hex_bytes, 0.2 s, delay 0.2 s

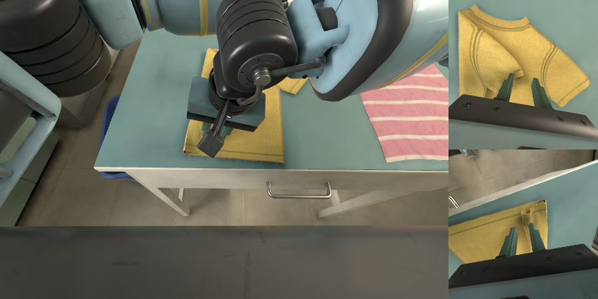R -20 308 205, -23 96 14, -97 -24 7, 25. L 74 308 393, -1 98 18, 99 3 -11, 36. Base. Head 0 62. Camera 1137, 0 88 47, 100 0 0

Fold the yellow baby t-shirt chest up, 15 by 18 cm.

7F679E7B98327FD801B7A80886E7CC7F27E47FAABA800800800800800
